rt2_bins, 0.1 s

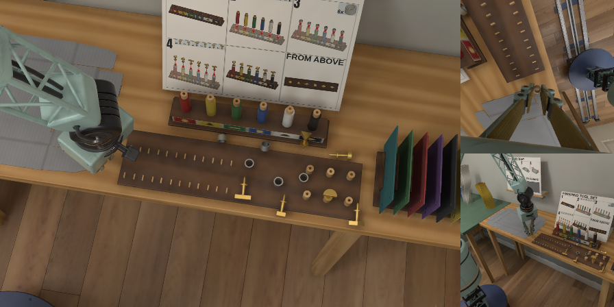R 548 -255 67, 6 20 -98, -95 33 0, 19. Base. Camera 215 -661 1278, 33 11 -94, 31 -95 0

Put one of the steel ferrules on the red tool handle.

0 142 118 139 122 129 138 255 128 128 128
